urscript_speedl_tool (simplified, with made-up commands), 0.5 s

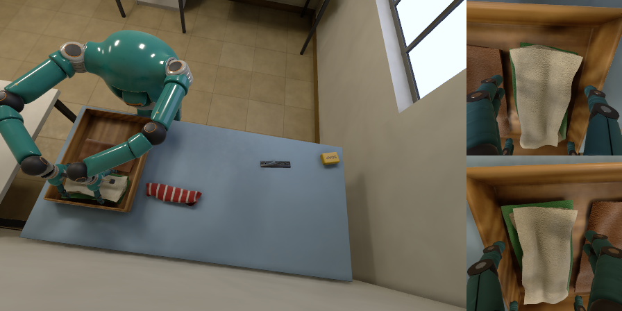R -644 1035 264, 0 100 4, 12 -4 99, 126, tips 0 -73 146, 12 72 146, -12 72 146. L -489 1032 243, 0 100 2, -13 2 -99, 126, tips 0 74 146, 12 -73 147, -12 -73 147. Base. Camera 1117, 9 92 38, 99 -10 0

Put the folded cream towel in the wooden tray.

right: speedl(in_tool([-0.003, 0.000, 0.009, 0.00, 0.00, 0.00]), a=5)
right: rq_move(0)
right: set_thumb([0.000, 0.000, 0.000])
right: set_index([0.000, 0.000, 0.000])
right: set_middle([0.000, 0.000, 0.000])
left: speedl(in_tool([0.000, 0.000, 0.010, 0.02, 0.00, 0.00]), a=5)
left: rq_move(0)
left: set_thumb([0.000, 0.000, 0.000])
left: set_index([0.000, 0.000, 0.000])
left: set_middle([0.000, 0.000, 0.000])
set_base([0.000, 0.000, 0.000])
